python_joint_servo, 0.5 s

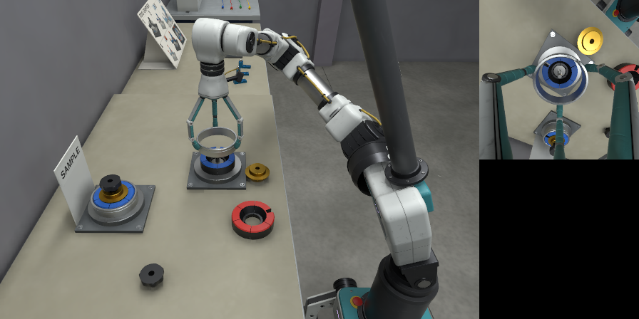R joints 148 52 -83 113 124 -111 -26, 567 -216 118, 0 0 -100, -9 100 0, 109, tips 0 -59 199, 56 33 199, -50 31 200. Torso joints 80. Base. Camera 484 613 693, 2 -79 -62, -100 -2 0
arm.servo_j([2.588, 0.902, -1.452, 1.978, 2.164, -1.932, -0.453])
arm.gripper.move(0.109)
arm.move_thumb(0.000, -0.059, 0.199)
arm.move_index(0.056, 0.033, 0.199)
arm.move_middle(-0.050, 0.031, 0.200)
torso.move(0.080)
base.move(0.000, 0.000, 0.000)

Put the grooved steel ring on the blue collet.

arm.servo_j([2.534, 0.937, -1.463, 2.047, 2.118, -1.885, -0.445])
arm.gripper.move(0.094)
arm.move_thumb(0.001, -0.033, 0.198)
arm.move_index(0.018, 0.010, 0.195)
arm.move_middle(-0.017, 0.013, 0.196)
